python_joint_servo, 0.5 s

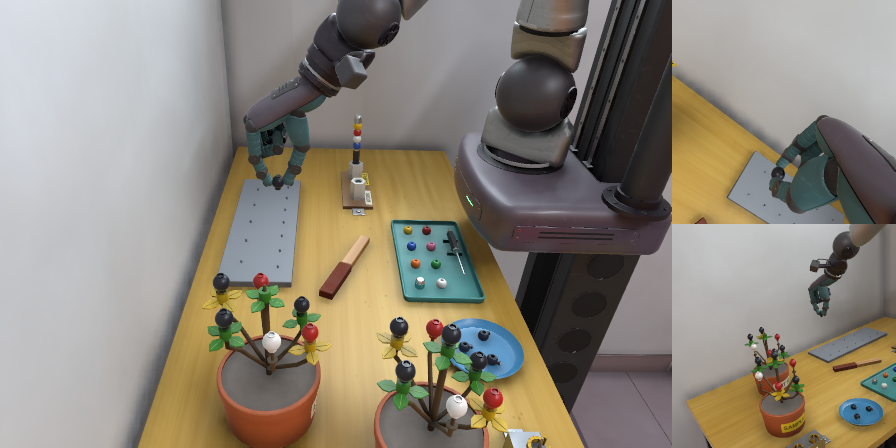R joints -47 6 -21 122 -34 21 51, 451 163 195, 0 0 -100, 100 7 0, 5, tips 15 32 124, 16 59 126, 7 45 63, -10 42 56, -22 42 51. Torso joints 653. Camera 382 782 522, -2 -84 -54, -100 0 3
arm.servo_j([-0.814, 0.105, -0.365, 2.130, -0.585, 0.366, 0.886])
arm.gripper.move(0.005)
arm.move_thumb(0.015, 0.032, 0.124)
arm.move_index(0.016, 0.059, 0.126)
arm.move_middle(0.007, 0.045, 0.063)
arm.move_ring(-0.010, 0.042, 0.056)
arm.move_little(-0.022, 0.042, 0.051)
torso.move(0.653)

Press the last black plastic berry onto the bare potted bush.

arm.servo_j([-0.983, 0.233, -0.239, 1.866, -0.583, 0.583, 1.042])
arm.gripper.move(0.000)
arm.move_thumb(0.017, 0.046, 0.119)
arm.move_index(0.018, 0.045, 0.121)
arm.move_middle(0.007, 0.044, 0.064)
arm.move_little(-0.021, 0.041, 0.052)
